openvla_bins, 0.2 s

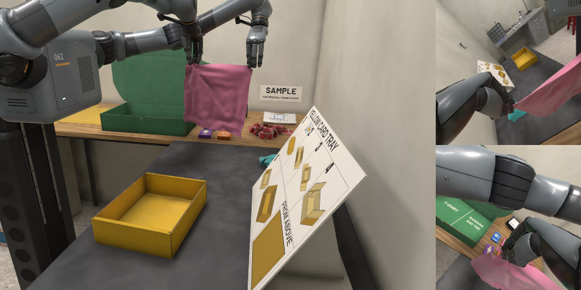R -105 -322 1127, -1 93 36, 20 -35 91, 0, tips 16 37 124, 24 50 124, 6 52 125, -13 47 121. L 124 -300 1085, -1 93 35, 19 -35 92, 0, tips 14 -41 124, 24 -52 126, 6 -50 124, -13 -47 121. Base. Camera 444, 1 -93 -35

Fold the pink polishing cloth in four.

128 128 128 128 128 128 0 128 128 128 128 128 128 128 128 128 128 128 128 128 128 128 128 128 128 0 128 128 128 128 128 128 128 128 128 128 128 128 128 128 128
